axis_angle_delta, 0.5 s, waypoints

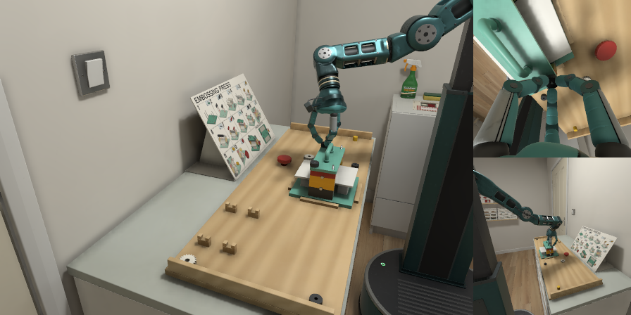R 261 -461 142, 0 0 -100, -86 -50 0, 15, tips 0 -16 153, 13 8 152, -14 8 152. Base. Camera 1257 -332 528, -84 -36 -42, -39 92 -1

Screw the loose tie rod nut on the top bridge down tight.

position: -0.1 0.2 -0.4; rotation: 0.00 0.01 -1.00 57.6; gripper: 1.5; thumb: 0.0 0.0 0.0; index: 0.1 0.0 0.1; middle: 0.1 0.0 0.0
base: 0.0 0.0 0.0
